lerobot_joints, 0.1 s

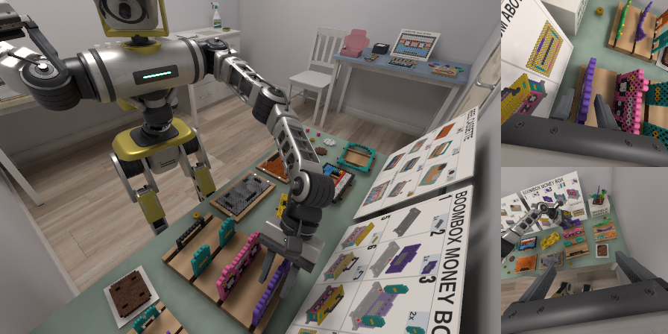R joints 59 144 -7 137 -27 61 9, 248 -255 1196, 64 23 -73, 26 -96 -8, 110. L joints 78 0 -79 32 -84 64 -48, 625 -30 852, 14 -48 -87, -96 -28 0, 38. Torso joints 368. Base. Camera 749 -209 1325, -59 50 -64, 63 77 3
{"right_j1.pos": 58.8, "right_j2.pos": 143.9, "right_j3.pos": -7.2, "right_j4.pos": 137.5, "right_j5.pos": -26.8, "right_j6.pos": 60.8, "right_j7.pos": 9.0, "right_grip.pos": 100, "left_j1.pos": 77.6, "left_j2.pos": 0.0, "left_j3.pos": -78.7, "left_j4.pos": 32.0, "left_j5.pos": -84.1, "left_j6.pos": 64.0, "left_j7.pos": -48.0, "left_grip.pos": 34, "t1.pos": 367.8, "forward.pos": 0.0, "left.pos": 0.0, "turn_left.pos": 0.0}

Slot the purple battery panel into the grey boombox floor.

{"right_j1.pos": 58.8, "right_j2.pos": 143.9, "right_j3.pos": -7.2, "right_j4.pos": 137.5, "right_j5.pos": -26.8, "right_j6.pos": 60.8, "right_j7.pos": 9.0, "right_grip.pos": 100, "left_j1.pos": 77.7, "left_j2.pos": 0.0, "left_j3.pos": -78.7, "left_j4.pos": 32.1, "left_j5.pos": -84.1, "left_j6.pos": 64.1, "left_j7.pos": -47.9, "left_grip.pos": 0, "t1.pos": 367.8, "forward.pos": -0.2, "left.pos": -0.1, "turn_left.pos": 0.0}
